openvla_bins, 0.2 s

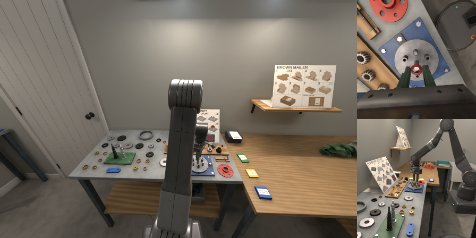R 136 258 807, 0 88 48, -52 41 -75, 29. Base. Camera 1552, 0 -87 -48

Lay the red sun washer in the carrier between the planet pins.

128 131 129 128 128 128 45 128 128 128
